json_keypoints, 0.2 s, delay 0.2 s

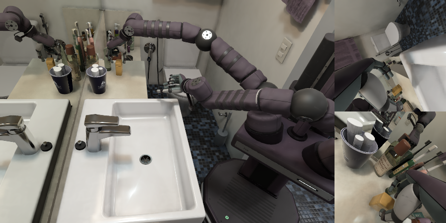R 188 -965 85, -12 -2 -99, 62 -78 -6, 31, tips 15 9 140, 15 75 140, 7 35 80, -9 32 70, -22 32 63. L 220 -616 100, 30 -86 -41, 95 21 24, 68, tips 15 0 140, 24 -83 141, 6 -83 141, -8 -32 70, -22 -32 63. Camera 920 -122 741, -62 -40 -68, -61 78 10
{"right": {"points": [202.3, -962.8, 204.4, 172.1, -945.2, 86.8, 203.4, -985.0, 83.8], "thumb": [15.2, 9.2, 139.9], "index": [15.4, 74.6, 140.4], "middle": [6.6, 35.1, 79.7], "ring": [-8.7, 32.1, 69.8], "little": [-21.9, 31.8, 62.5]}, "left": {"points": [184.5, -512.3, 149.1, 261.7, -606.5, 110.7, 178.7, -625.0, 89.2], "thumb": [15.4, -0.4, 139.9], "index": [23.6, -83.5, 140.6], "middle": [5.9, -82.9, 141.0], "ring": [-8.5, -32.2, 70.5], "little": [-22.2, -31.8, 62.8]}}

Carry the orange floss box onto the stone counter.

{"right": {"points": [201.6, -962.6, 195.0, 171.6, -945.4, 77.3, 202.7, -984.9, 74.4], "thumb": [15.2, 9.1, 139.9], "index": [14.9, 74.9, 141.2], "middle": [6.6, 35.1, 79.8], "ring": [-9.5, 32.1, 70.4], "little": [-21.9, 31.5, 62.8]}, "left": {"points": [184.5, -512.4, 149.2, 261.9, -606.5, 110.6, 178.6, -625.0, 89.0], "thumb": [15.4, -0.2, 139.9], "index": [23.5, -83.4, 140.9], "middle": [5.9, -83.1, 141.0], "ring": [-8.4, -32.2, 70.6], "little": [-22.2, -31.8, 62.6]}}
